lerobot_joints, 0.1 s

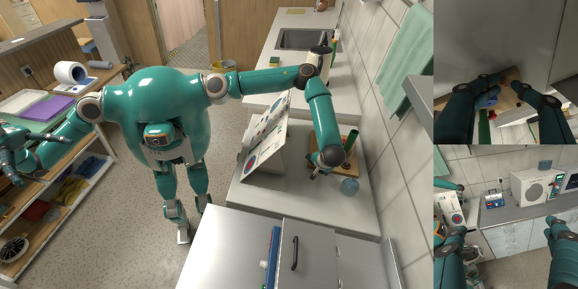R joints 28 55 47 131 -69 93 -87, 330 -278 372, 54 76 -37, 80 -60 -6, 126, tips 0 -75 146, 12 74 147, -12 74 147. L joints 61 98 -80 92 -88 92 -136, 253 607 40, -51 23 -83, -74 -62 28, 15, tips 0 17 145, 12 -16 147, -12 -15 147. Torso joints 479. Base. Camera 791 148 777, -71 6 -70, 15 99 -7
{"right_j1.pos": 28.4, "right_j2.pos": 54.6, "right_j3.pos": 47.4, "right_j4.pos": 130.8, "right_j5.pos": -68.8, "right_j6.pos": 93.1, "right_j7.pos": -87.1, "right_grip.pos": 100, "right_thumb_x.pos": 0.0, "right_thumb_y.pos": -74.9, "right_thumb_z.pos": 145.6, "right_index_x.pos": 11.5, "right_index_y.pos": 73.6, "right_index_z.pos": 146.7, "right_middle_x.pos": -11.5, "right_middle_y.pos": 73.6, "right_middle_z.pos": 146.7, "left_j1.pos": 61.4, "left_j2.pos": 97.9, "left_j3.pos": -80.5, "left_j4.pos": 91.6, "left_j5.pos": -88.4, "left_j6.pos": 92.2, "left_j7.pos": -136.2, "left_grip.pos": 12, "left_thumb_x.pos": 0.0, "left_thumb_y.pos": 16.8, "left_thumb_z.pos": 145.0, "left_index_x.pos": 11.5, "left_index_y.pos": -15.6, "left_index_z.pos": 146.9, "left_middle_x.pos": -11.5, "left_middle_y.pos": -15.5, "left_middle_z.pos": 146.8, "t1.pos": 479.0, "forward.pos": 0.0, "left.pos": 0.0, "turn_left.pos": 0.0}

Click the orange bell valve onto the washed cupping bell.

{"right_j1.pos": 28.4, "right_j2.pos": 54.6, "right_j3.pos": 47.4, "right_j4.pos": 130.8, "right_j5.pos": -68.8, "right_j6.pos": 93.1, "right_j7.pos": -87.1, "right_grip.pos": 100, "right_thumb_x.pos": 0.0, "right_thumb_y.pos": -74.9, "right_thumb_z.pos": 145.6, "right_index_x.pos": 11.5, "right_index_y.pos": 73.6, "right_index_z.pos": 146.8, "right_middle_x.pos": -11.5, "right_middle_y.pos": 73.6, "right_middle_z.pos": 146.8, "left_j1.pos": 61.1, "left_j2.pos": 97.6, "left_j3.pos": -80.6, "left_j4.pos": 91.2, "left_j5.pos": -88.5, "left_j6.pos": 91.9, "left_j7.pos": -136.4, "left_grip.pos": 12, "left_thumb_x.pos": 0.0, "left_thumb_y.pos": 17.0, "left_thumb_z.pos": 145.1, "left_index_x.pos": 11.5, "left_index_y.pos": -15.5, "left_index_z.pos": 147.1, "left_middle_x.pos": -11.5, "left_middle_y.pos": -15.2, "left_middle_z.pos": 147.2, "t1.pos": 479.0, "forward.pos": 0.0, "left.pos": -0.1, "turn_left.pos": 0.0}
